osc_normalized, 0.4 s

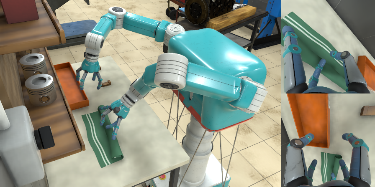R 521 -245 110, 24 0 -97, -72 67 -18, 96, tips 0 -55 124, 54 0 124, 0 55 124, -54 0 123. L 510 8 59, 74 1 -68, 68 0 74, 20, tips 0 15 123, 95 0 110, 0 -18 124, -96 0 109. Base. Camera 666 783 814, -30 -74 -60, -93 37 1

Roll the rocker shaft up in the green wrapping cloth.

[0.000, 0.000, 0.000, 0.000, 0.000, 0.000, -0.53, 0.000, 0.000, 0.000, 0.000, 0.000, 0.000, 0.000, 0.000, 0.000, 0.000, 0.000, 0.000, -0.163, 0.002, -0.023, 0.000, 0.000, 0.000, 0.73, 0.000, 0.000, 0.000, 0.000, 0.000, 0.000, 0.000, 0.007, -0.003, 0.000, 0.000, 0.000, 0.000, 0.000, 0.000]
